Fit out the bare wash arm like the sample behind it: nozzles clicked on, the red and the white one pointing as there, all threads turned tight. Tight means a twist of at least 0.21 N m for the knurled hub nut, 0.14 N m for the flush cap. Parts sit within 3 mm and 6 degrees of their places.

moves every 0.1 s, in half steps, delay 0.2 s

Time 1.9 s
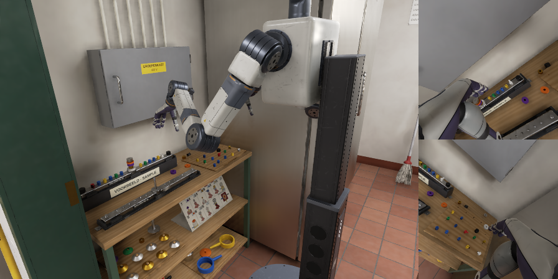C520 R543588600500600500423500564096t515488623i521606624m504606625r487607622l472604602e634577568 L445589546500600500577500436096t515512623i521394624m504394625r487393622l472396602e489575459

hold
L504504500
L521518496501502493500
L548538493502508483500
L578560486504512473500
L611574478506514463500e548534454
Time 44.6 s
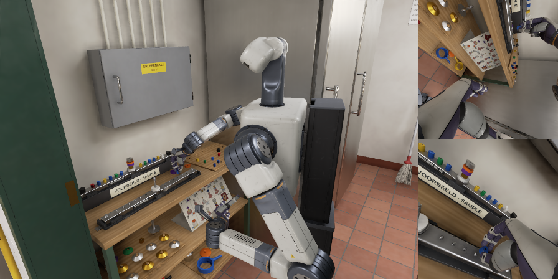C520 R452646542492599509432488572007t515535624i524558625m506556625r490543556l478542551e530588579 L514652477563474573544434439096t515512623i521394624m504394625r487393622l472396602e558639374

hold
R501512502t502518493i497489496m499493496
R499524503t502519493m499492496
R499526503t502520493i497488496
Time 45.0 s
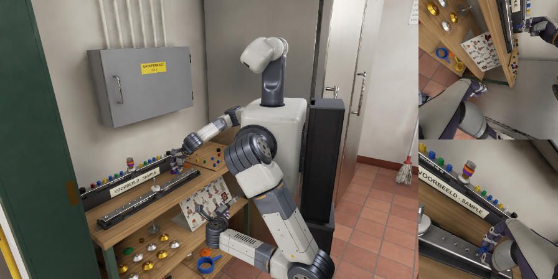C520 R451647542492599509432488573007t515535624i524558625m506556625r490543556l478542551e530588579 L514652477563474573544434439096t515512623i521394624m504394625r487393622l472396602e558639374

R499520503
R499514503494500497500
R499512503488500490500
R497516504485500485500
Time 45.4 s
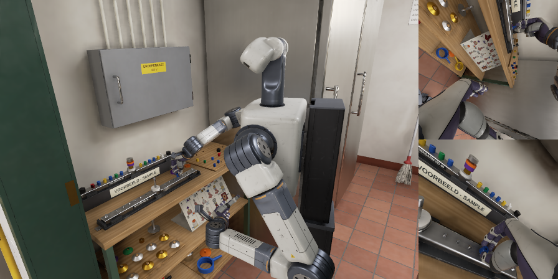C520 R451651542493599508432490573006t515535624i523558626m506556624r490543556l478542551e530589578 L514652477563474573544434439096t515512623i521394624m504394625r487393622l472396602e558639374

R497518504487500489500
R504518498503500501500
R509518495519500515500
R511518492525500523500
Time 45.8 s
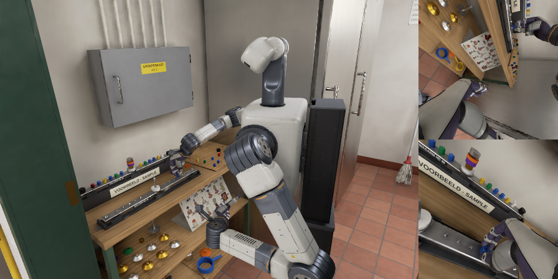C520 R451652543497600502432497573006t515536624i523558626m506556624r490543556l478542551e530589578 L514652477563474573544434439096t515512623i521394624m504394625r487393622l472396602e558639374

R511520492525500521500e482498491
R504520500506500503500e483478498
R497518508485500485500e496476505
R495516512474500475500e506482508
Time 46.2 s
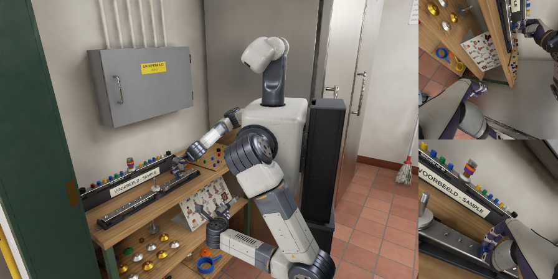C520 R452652542485598516433478571006t515536624i523558626m506556624r490543556l478542551e528588577 L514652477563474573544434439096t515512623i521394624m504394625r487393622l472396602e558639374

R495516512476500476500
R498518505494500492500
R504516500511500508500
R505512497512500510500
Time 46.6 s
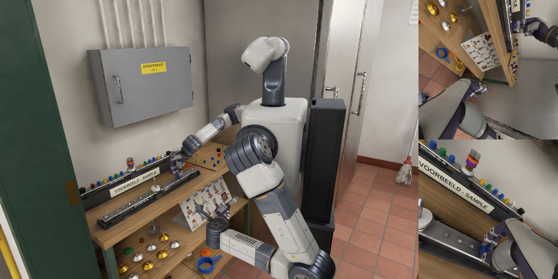C520 R451652542496600503432495573006t515535624i523557626m506556624r490543556l478542551e528585579 L514652477563474573544434439096t515512623i521394624m504394625r487393622l472396602e558639374

R503508501
R501504502i498487495m500493498
R501500502
hold
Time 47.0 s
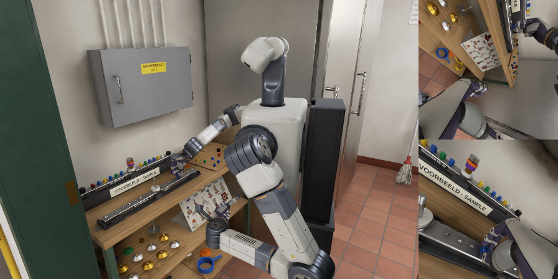C520 R451652542492599508432488572006t515535624i524558626m506556624r490543556l478542551e528586578 L514652477563474573544434439096t515512623i521394624m504394625r487393622l472396602e558639374

hold
R501506502t503523491i497485494m500491496
R501508502t503525490i497484493m500490495
R501514502496500497500t503526489i496484493
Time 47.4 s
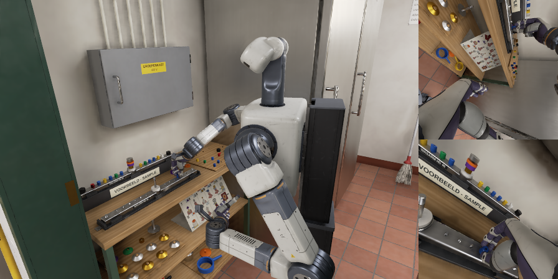C520 R451652542492599508432488572006t515535624i524557626m506556625r490543556l478542551e528585578 L514652477563474573544434439096t515512623i521394624m504394625r487393622l472396602e558639374

R499518503492500493500
R498522505490500489500
R500524504492500489500
R503526501501500497500i498486495m499488494
